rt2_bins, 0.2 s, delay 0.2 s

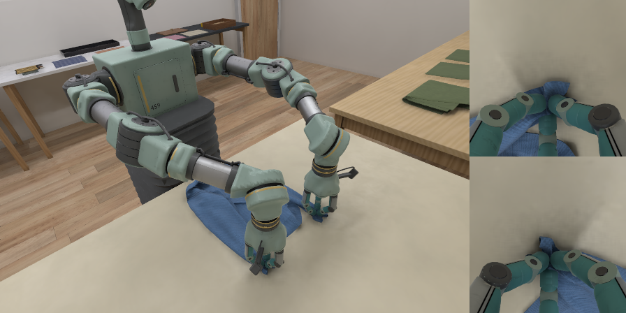R 658 -105 17, 0 0 -100, -100 0 0, 3, tips 0 -7 148, 9 7 148, -8 6 148. L 656 117 17, 0 0 -100, 100 0 0, 3, tips 0 9 147, 9 -5 147, -8 -5 147. Base. Camera 899 -369 601, -62 51 -59, 68 73 -8

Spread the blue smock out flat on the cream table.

0 127 126 140 128 128 126 205 128 128 128 128 128 128 128 128 128 127 130 139 128 128 131 206 128 128 128 128 128 128 128 128 128 128 128 128
